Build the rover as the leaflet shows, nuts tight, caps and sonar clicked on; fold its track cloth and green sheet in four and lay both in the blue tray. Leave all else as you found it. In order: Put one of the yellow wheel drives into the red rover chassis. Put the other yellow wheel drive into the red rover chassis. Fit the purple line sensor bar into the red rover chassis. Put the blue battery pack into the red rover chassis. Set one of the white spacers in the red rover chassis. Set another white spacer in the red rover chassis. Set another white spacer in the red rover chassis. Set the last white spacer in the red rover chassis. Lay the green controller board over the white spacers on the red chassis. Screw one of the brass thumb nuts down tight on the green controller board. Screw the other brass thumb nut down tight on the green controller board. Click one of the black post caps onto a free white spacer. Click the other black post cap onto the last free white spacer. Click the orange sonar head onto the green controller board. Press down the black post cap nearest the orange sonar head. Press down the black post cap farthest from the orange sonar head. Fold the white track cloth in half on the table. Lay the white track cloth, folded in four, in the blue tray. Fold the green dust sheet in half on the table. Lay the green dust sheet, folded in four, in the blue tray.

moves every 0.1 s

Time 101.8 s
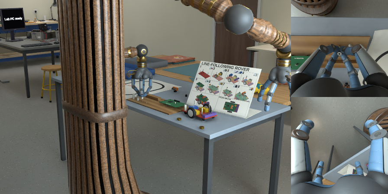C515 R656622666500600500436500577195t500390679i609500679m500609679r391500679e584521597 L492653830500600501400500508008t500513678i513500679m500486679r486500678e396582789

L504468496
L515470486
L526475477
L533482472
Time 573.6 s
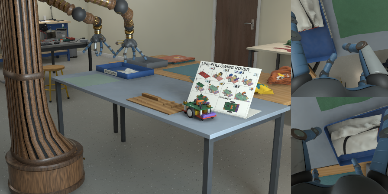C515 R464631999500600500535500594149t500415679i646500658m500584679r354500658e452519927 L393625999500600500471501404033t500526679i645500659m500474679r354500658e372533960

R498501505501489500500 L478499490500494501500
R498501506500489499500 L479499488500493500500
R498501507500489499500 L479499487499493500500
R497501508500489500500 L478499487499494501500
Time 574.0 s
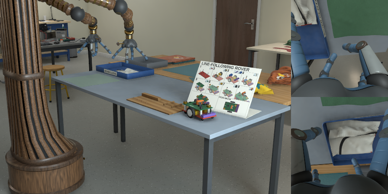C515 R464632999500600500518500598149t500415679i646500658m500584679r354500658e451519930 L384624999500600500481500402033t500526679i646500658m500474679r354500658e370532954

R497502508500490500500e494501514 L478500487500493501500
R497502508500490499500 L478500486500493500500
R497502509500489499500 L478501485500493500500
R496503509500489500500 L478501485500493500500e498496490
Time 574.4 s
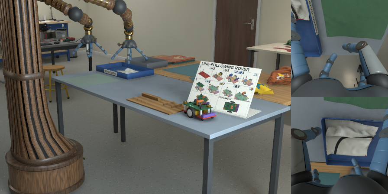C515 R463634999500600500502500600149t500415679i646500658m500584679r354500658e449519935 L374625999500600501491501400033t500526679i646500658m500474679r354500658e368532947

R497503509500489500500 L478500485499493500500
R497503510500489500500 L477501485499494501500
R497504509501489500500 L477501485500494501500
R496504509501489499500 L478501484500493500500
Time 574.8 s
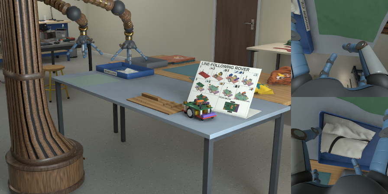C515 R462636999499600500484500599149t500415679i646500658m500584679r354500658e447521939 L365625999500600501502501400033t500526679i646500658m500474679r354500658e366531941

R496504507500490499500 L478501484500493500500
R496504507500490500500 L478501484499494501500
R497504507500489500500 L478502485499493501500
R497504507500490499500e492502513 L479502485500493500500
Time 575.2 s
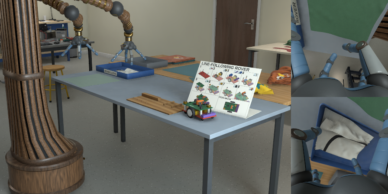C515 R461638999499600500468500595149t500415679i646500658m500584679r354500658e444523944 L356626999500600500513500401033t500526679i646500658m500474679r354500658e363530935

R497504506500491499500e492501512 L480502485500493500500
R497504506501492500500 L480502484500494500500
R497505505501492500500 L480502484500494500500
R496506505500492499500 L481503484499495501500
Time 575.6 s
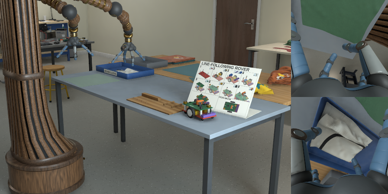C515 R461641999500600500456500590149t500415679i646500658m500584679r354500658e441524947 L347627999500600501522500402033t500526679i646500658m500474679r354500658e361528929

R497507505500493499500 L481505484499496501500
R497508505500493500500 L481508485500496500500
R496507505500492500500 L482510485500496500500
R496507505500492499500 L482510484500496500500
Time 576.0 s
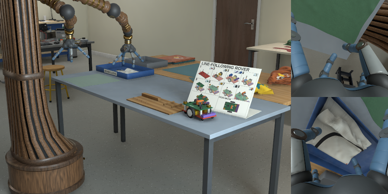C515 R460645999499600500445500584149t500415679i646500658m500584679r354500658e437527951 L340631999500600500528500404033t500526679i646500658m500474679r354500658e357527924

R497508504500493499500 L483511484500496500500
R497508503500493500500 L485511486500496500500
R498507503501494500500 L486510488499497500500
R497505503501496499500 L489508490499498500500
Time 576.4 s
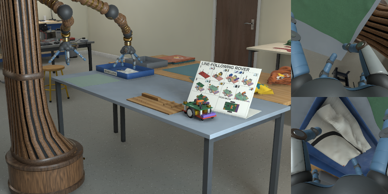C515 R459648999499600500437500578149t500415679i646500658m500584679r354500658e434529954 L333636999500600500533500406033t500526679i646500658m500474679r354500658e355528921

R497503502500497499500 L492505493500498500500
L495502496
hold
L499500500
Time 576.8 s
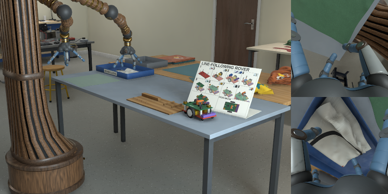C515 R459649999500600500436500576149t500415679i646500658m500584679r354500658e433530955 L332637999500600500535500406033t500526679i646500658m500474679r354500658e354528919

hold
hold
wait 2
L499501501
hold
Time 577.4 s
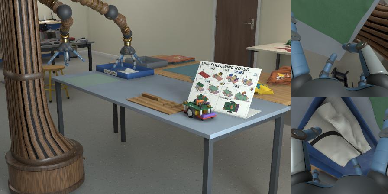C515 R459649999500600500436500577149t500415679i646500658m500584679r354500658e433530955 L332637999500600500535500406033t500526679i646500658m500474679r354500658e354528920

L499500500
hold
hold
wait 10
R498503500
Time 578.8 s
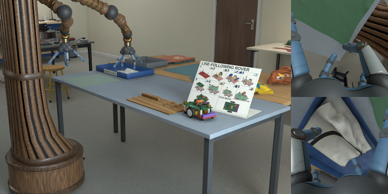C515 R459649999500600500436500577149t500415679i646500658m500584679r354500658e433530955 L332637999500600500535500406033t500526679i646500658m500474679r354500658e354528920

R498508500
R497512500
R496514500
R496514500
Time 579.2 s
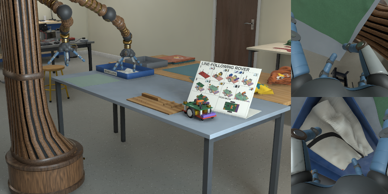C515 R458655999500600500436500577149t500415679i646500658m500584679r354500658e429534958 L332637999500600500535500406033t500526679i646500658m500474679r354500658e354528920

R496514499
R495513497
R494510496
R493506495
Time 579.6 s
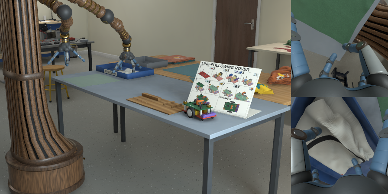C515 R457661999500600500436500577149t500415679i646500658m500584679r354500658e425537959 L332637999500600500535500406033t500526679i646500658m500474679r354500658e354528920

R493503495e501499498
R493501494
R492499494
R491499493
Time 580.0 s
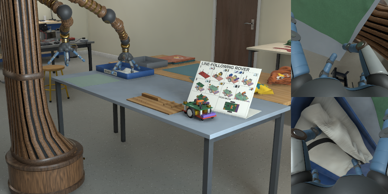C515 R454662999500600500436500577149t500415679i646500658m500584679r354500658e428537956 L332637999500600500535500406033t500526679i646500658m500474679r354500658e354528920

R491498493
R491499492
R490499493
R491499493
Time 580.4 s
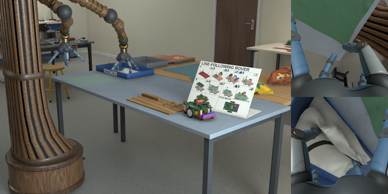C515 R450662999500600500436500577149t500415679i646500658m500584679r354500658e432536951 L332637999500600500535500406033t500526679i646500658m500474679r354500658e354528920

R491498493
R491498493
R491499493
R491499493
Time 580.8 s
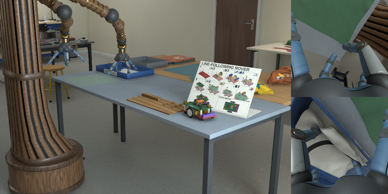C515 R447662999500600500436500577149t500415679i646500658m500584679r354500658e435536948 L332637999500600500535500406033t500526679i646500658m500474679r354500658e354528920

R491499493
R491499494e502499498
R492499495e502498499
R494499496e501499499
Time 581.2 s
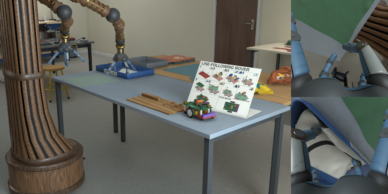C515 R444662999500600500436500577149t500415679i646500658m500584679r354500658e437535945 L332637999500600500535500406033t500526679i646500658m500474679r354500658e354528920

R495499497
hold
R498499499
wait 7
R500496501
